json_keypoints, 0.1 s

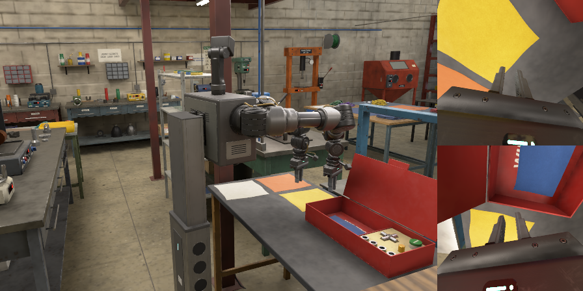R 585 -166 137, 1 1 -100, -95 -32 -1, 22. L 525 13 137, 0 0 -100, -95 -31 0, 22. Base. Camera -631 -1328 773, 44 86 -25, 89 -46 -3
{"right": {"points": [584.6, -167.0, 257.0, 605.4, -159.7, 137.1, 565.3, -173.1, 136.8]}, "left": {"points": [525.6, 12.6, 256.9, 505.4, 6.1, 137.0, 545.6, 19.4, 136.9]}, "base": [0.0, 0.0, 0.000]}

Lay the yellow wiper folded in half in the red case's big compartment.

{"right": {"points": [589.1, -151.4, 256.8, 625.7, -141.9, 137.0, 553.9, -159.8, 136.5]}, "left": {"points": [545.9, 32.5, 256.7, 510.4, 24.2, 136.8, 581.0, 41.1, 136.7]}}
